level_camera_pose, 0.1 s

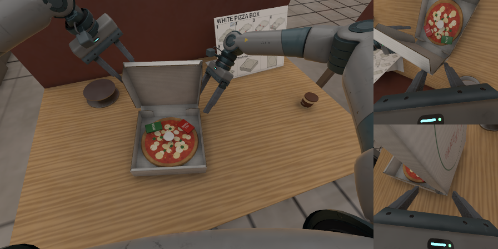R 64 548 503, -44 82 -37, -29 26 92, 111. L -197 371 478, 31 93 22, -76 38 -53, 56. Base. Head -6 54. Camera 628, 0 82 58, 100 0 0
R516637376456582463471526592111 L451593370531593522424538447056 B500500500 E500500

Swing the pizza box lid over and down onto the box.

R513642375456582462470526592111 L453594370531593522425538446056
